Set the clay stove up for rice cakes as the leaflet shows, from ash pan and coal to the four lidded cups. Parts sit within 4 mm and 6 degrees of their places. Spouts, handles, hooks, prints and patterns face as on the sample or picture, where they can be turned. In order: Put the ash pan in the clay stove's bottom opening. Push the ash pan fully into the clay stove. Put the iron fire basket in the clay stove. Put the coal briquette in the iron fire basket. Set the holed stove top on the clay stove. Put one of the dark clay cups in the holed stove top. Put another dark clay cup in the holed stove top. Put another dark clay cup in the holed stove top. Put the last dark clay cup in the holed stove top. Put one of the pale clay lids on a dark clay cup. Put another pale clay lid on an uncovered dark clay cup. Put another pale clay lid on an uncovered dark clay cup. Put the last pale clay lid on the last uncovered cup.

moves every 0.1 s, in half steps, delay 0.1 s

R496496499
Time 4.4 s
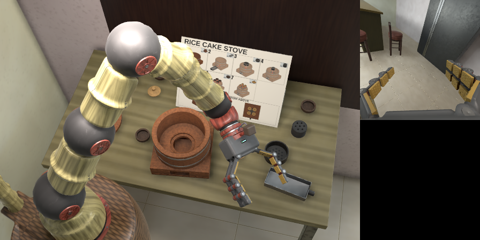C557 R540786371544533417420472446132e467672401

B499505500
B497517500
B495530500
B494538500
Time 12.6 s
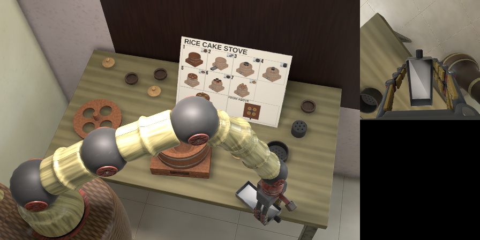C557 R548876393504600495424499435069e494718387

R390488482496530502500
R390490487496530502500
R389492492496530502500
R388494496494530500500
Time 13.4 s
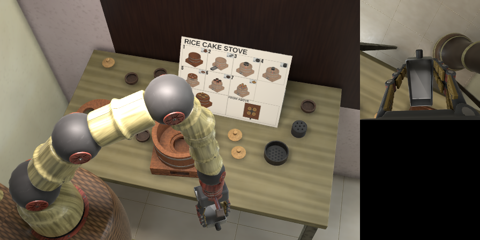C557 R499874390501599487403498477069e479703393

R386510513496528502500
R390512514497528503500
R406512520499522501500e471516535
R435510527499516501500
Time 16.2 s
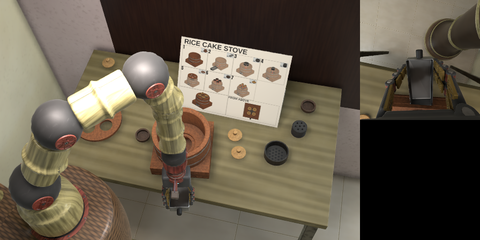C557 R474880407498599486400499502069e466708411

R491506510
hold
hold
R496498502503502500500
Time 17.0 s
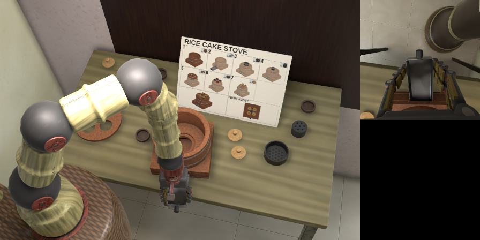C557 R472883411500600494400500508069e463710409

R495506536510508498500
R497504545508504500500
R501498550
R504496549
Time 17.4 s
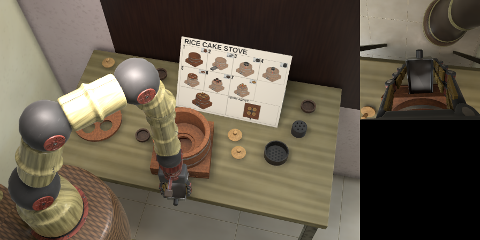C557 R472885419500600499401500512069e462712411

R504496547
R500496535
R500496524
R499496510
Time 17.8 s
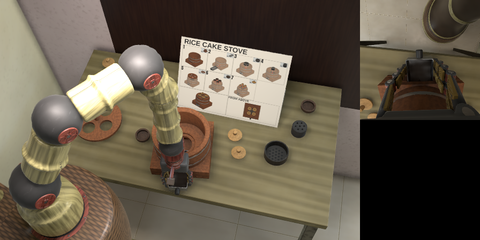C557 R473885428500600499401500512069e464712422

R499496501
hold
hold
R499498499499500499510
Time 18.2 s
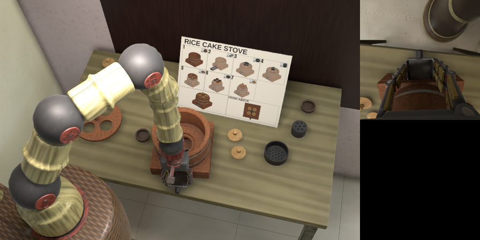C557 R473885429500600499401500512069e464712422

hold
hold
hold
hold
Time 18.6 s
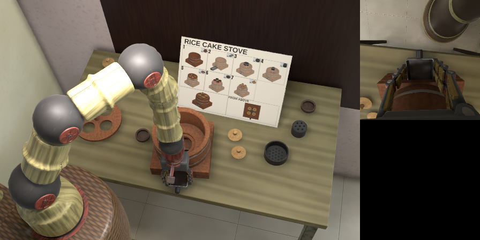C557 R473885429500600499401500512072e464712422

hold
hold
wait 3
R497496497
hold
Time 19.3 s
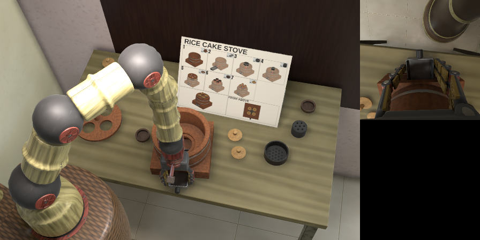C557 R473885429500600499401501512079e463712422

hold
hold
R495498488
R493498475
R492496455
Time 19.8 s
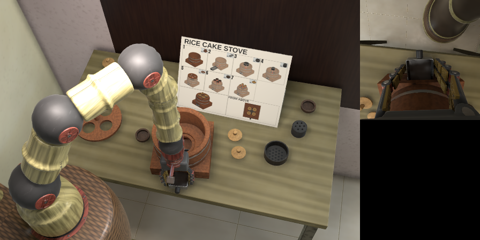C557 R473885428500600499401501512079e463712421

R488496441
R474496442
R458496451
R446498470500500500500
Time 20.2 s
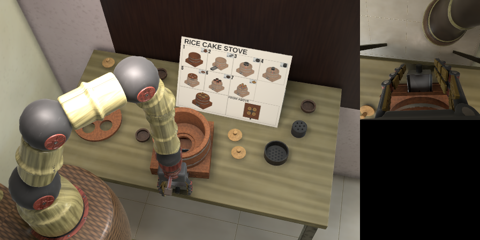C557 R470885417500600499401500512079e460712411

R444498487
R462498509
R483498525
R499498534
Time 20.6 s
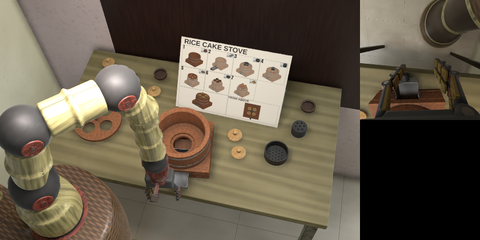C557 R460884414501600499401501512079e450712408

R502498534
R503498532
R503498532
R502496534
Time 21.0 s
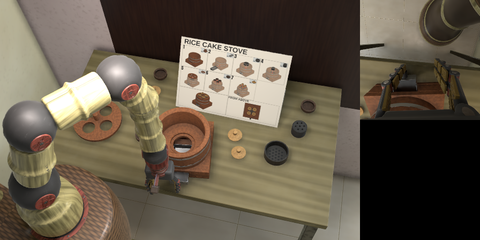C557 R461885422500600499401500512079e452712416

R502496534
R501498528
R502498521
R501498511
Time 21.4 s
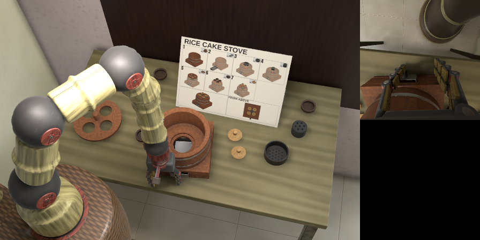C557 R462884429500600499401500512079e453712422

hold
hold
R498494490
R496490480
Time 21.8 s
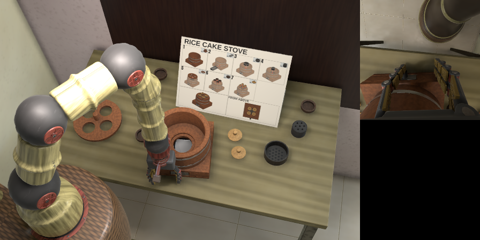C557 R462884430500600499401500512079e453712423

R494476468
R498464466500498500531
R514466472499494499500
R536476481496486499500
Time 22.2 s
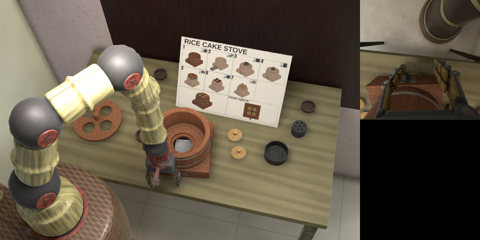C557 R462879424500600499401500511079e453706417

R563486487492478500500
R582494490490470499500
R589498494489468498500
R591494498490466496500
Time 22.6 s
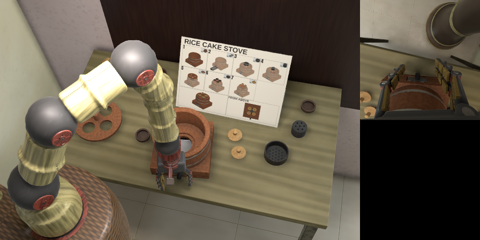C557 R476877422501600494400501492090e467704419

R589494505490466496500
R591494512488466495500
R593494519490464493500
R593492525490464493500
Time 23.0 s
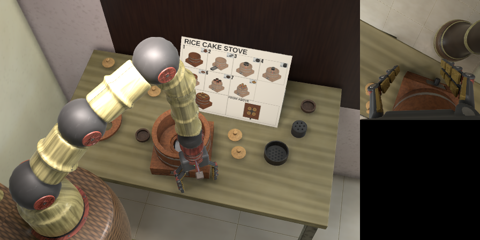C557 R494877423505599488405501470110e474705420

R592492526490464493500
R592494532490464493500
R591494536491466492500
R591494539491466492500
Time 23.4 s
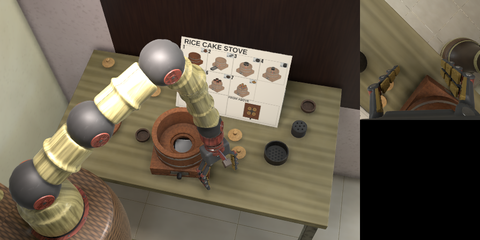C557 R514876428512598483416500445110e477709422

R591492542491464492500
R590492544491464492500
R587494547492464490500
R587494549492464490500
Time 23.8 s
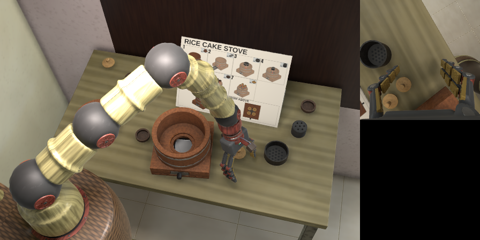C557 R534876437520596480434499425110e479716425

R587494549492466490500
R588494552492466490500
R578494548492468490500
R564494542494472492500
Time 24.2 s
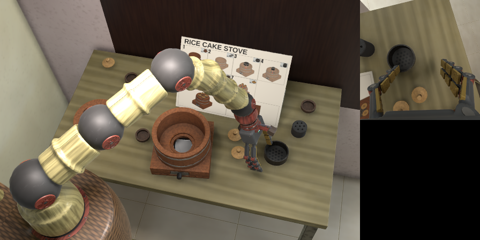C557 R553876448530593481455496411110e481725428

R544494532498480493500
R526492518500488494500
R510492509
R502494504
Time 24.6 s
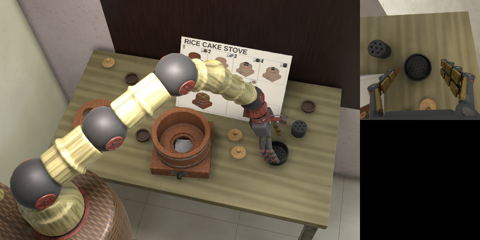C557 R564876455537591483470494405110e482731429

hold
hold
hold
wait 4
R497502500
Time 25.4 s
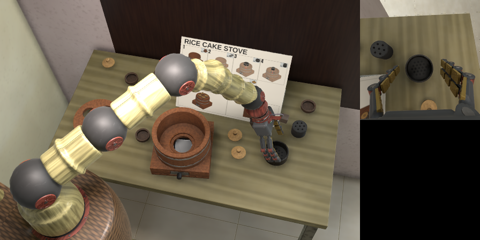C557 R565875455537591483470495405110e482731429

R500510500
R500524500
R501530499
R499528499
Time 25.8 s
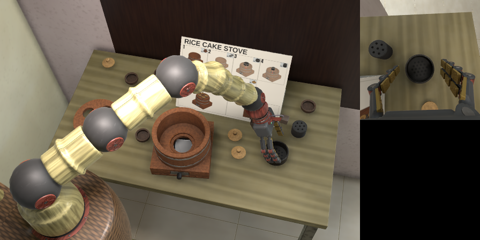C557 R565880455537591483470495405110e483736430

R500516500500500500472
R496508499
R496504499
hold
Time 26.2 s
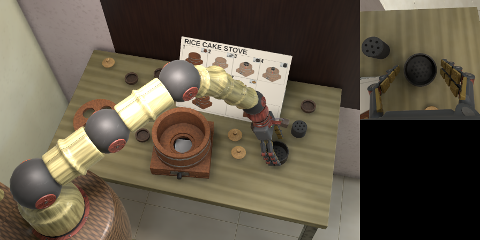C557 R565884455537592483470494405110e484739430

hold
hold
hold
hold
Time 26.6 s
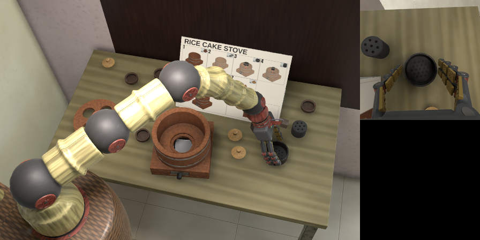C557 R566884455537592483470495405094e484739430

hold
R496484499
R493470499501498499492
R480446501500494497500
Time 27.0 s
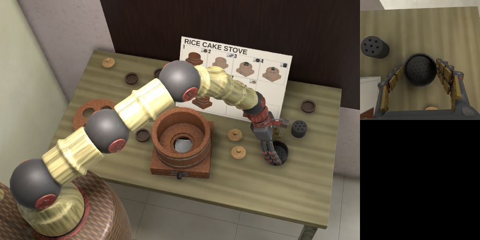C557 R565883455537592483470495405088e484737430

R462428501499490499500
R446412506500488500500
R437406505499486501500
R431406505499484501500
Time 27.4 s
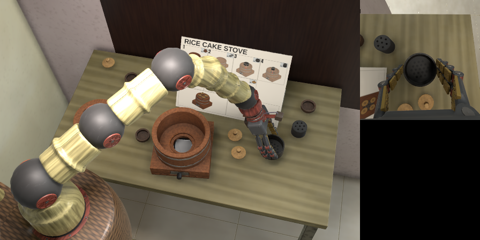C557 R559871456539591486476495403088e479723429

R427410507499482501500
R424414507499482501500
R418418507500482500500
R410426507500482500500
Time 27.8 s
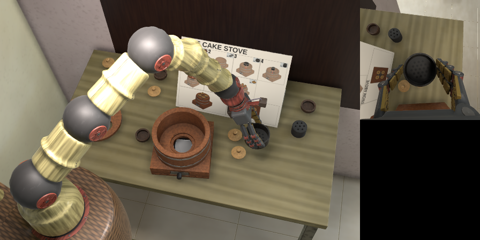C557 R544852458540591491489495401088e468702427

R404436508499482501500
R398450508499484501500
R391464510499482501500
R389480510500482500500e450466514
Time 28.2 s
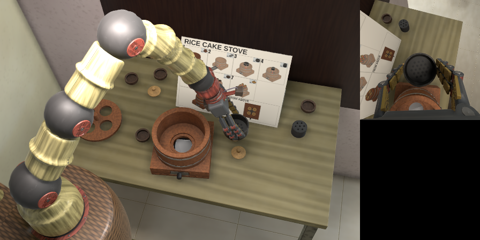C557 R521838460541591497504495400088e451683425

R387492509500484500500e453476519
R384502509499484501500e454486524
R387510509499484501500e455496526
R391522507501484501500e462504530
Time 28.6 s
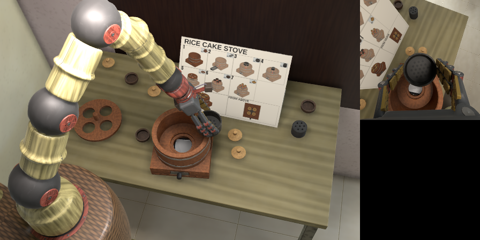C557 R497837462541591502517494402088e440678429

R401534505501484501500
R425558502499486501500
R455576502499490501500
R479582497
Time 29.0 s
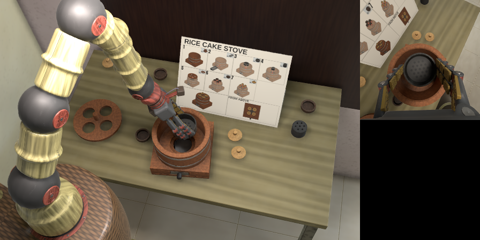C557 R479848464541591506527494404088e436686438

R496570496
R500548494
R500528494
hold
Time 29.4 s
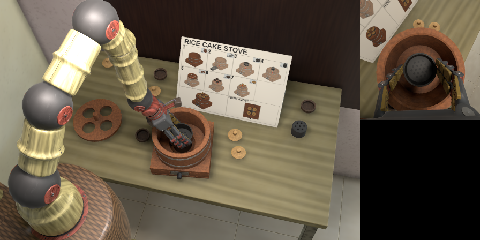C557 R477862465540591507529495404088e439696443

R498500496
hold
R500496497
hold
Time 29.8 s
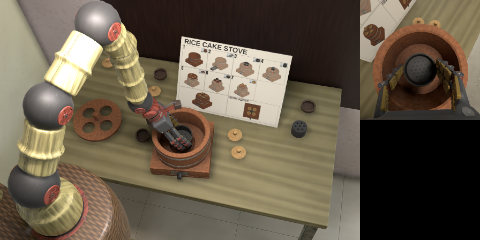C557 R477863464540591507529495404088e439697444

hold
R501496496
R503496494
hold
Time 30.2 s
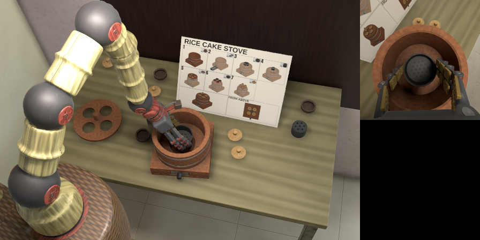C557 R477863464540591507529495404088e440697443

hold
hold
R500502497
R501512496
R501522496
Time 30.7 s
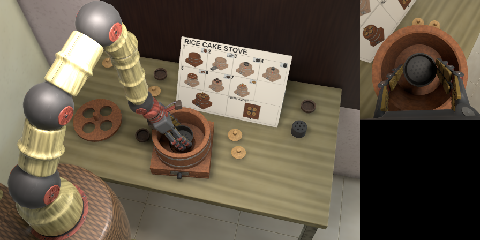C557 R478864464540591507529495404088e440699444

R500526497
R500522497
R498512496
R498504496
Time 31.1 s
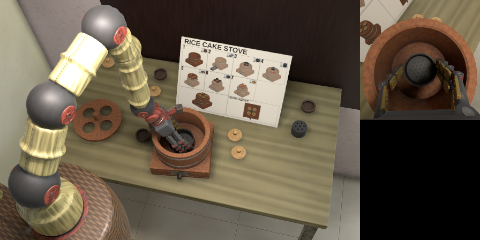C557 R478870464540591507529494404088e442704446

hold
hold
R500496497
hold
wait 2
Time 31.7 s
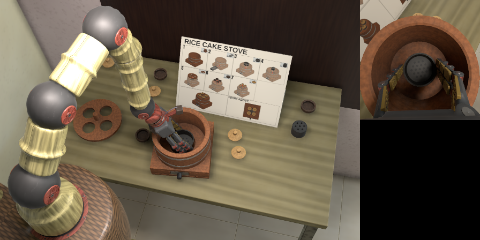C557 R478870464540591507529495404088e442704446

R500498497500500500510
R500498497500500500509
hold
hold
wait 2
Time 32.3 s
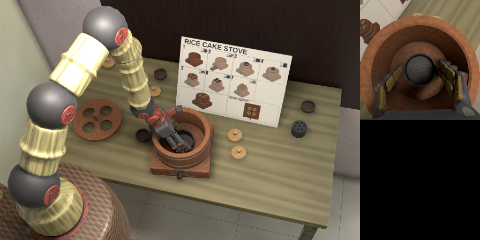C557 R478871464540591507529495404097e442704446

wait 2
R500486497
R500474497
R500452497
R500434497500500500479
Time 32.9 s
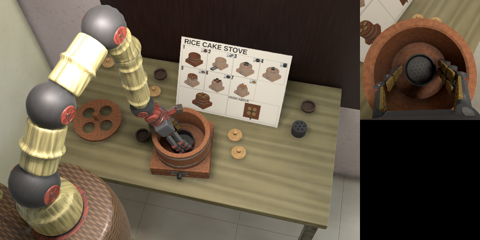C557 R478868464540591507529495404097e441702445

R500422497
R501422499501500499500
R511436499500500497500
R528454501500500497500
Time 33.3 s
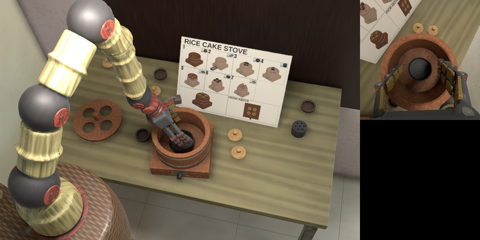C557 R478851464541591508529495404091e436686437

R557470506501502496500
R583478510500502494500
R597486509500502494500
R602490509501502493500
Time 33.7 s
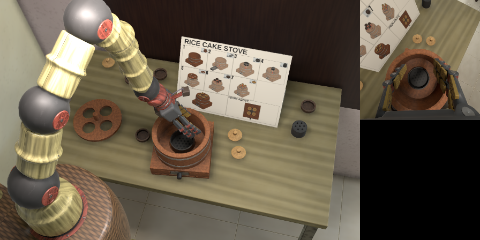C557 R492845466544590507528494404076e442685433

R604492510501502493500
R603494512501502493500
R603500512501500493500
R604506513500500492500
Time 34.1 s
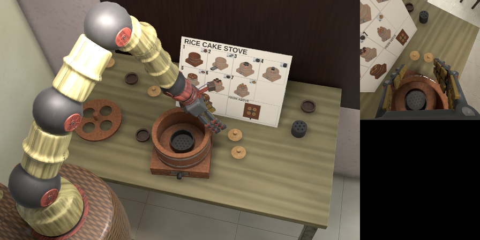C557 R514845469548588507526493404076e452690432

R604512513501502490500
R600518512502502491500
R597522512501502493500
R597526512501502493500
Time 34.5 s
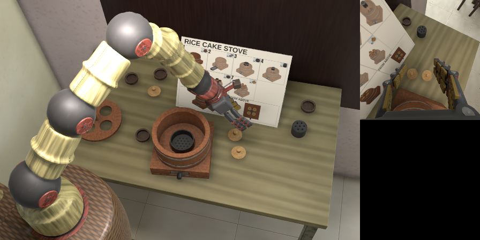C557 R534848472551586506525492404076e460697432

R596530514501500490500
R596534514501500490500
R593538514501500493500
R591540512501502493500
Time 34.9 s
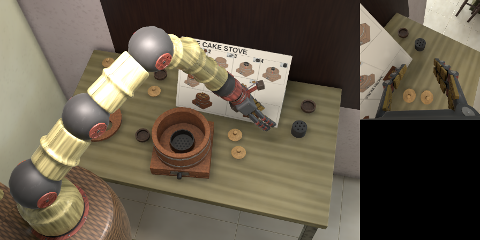C557 R559856475556583506524491403076e473715433

R588542512502502491500
R586544513501500490500
R574540510500500492500
R561534510501500493500
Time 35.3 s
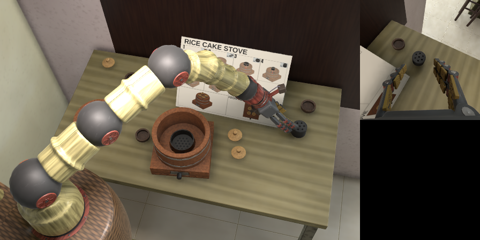C557 R579867478559580505522490403076e481734433

R541522505
R521512503501500496500
R506500503
R497498500
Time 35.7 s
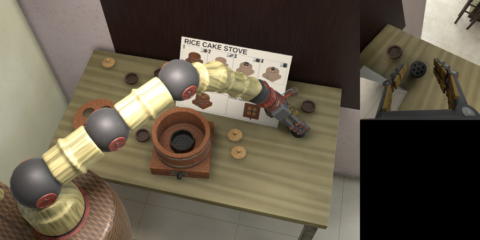C557 R587871479561579505522489403076e483742433

hold
hold
hold
hold
R491496498
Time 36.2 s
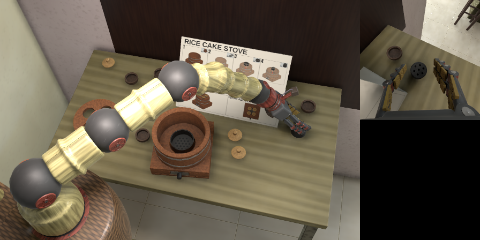C557 R588872479562579505522489403076e483743433

R490496499
hold
hold
hold
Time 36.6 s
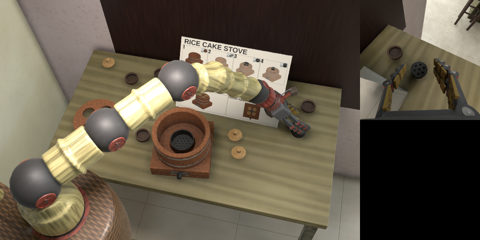C557 R587872480562578505522489403076e483742433

R497502497
R500510497
R501520499
R504526501
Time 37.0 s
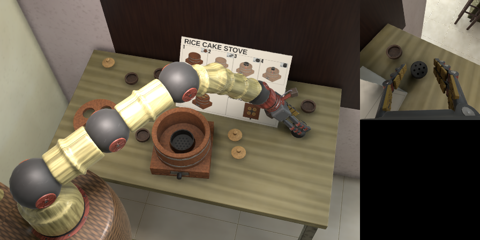C557 R588874480562579505522489403076e483744433

R500526500
R499516499501500499474
R496506499
R494500497
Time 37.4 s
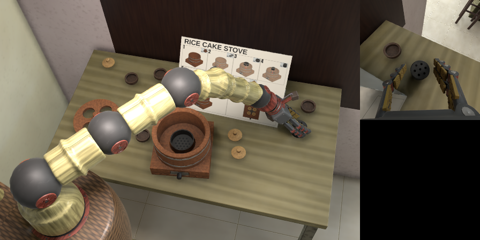C557 R589880480562578506522490403076e484751433

R494498497500500500500
hold
hold
hold
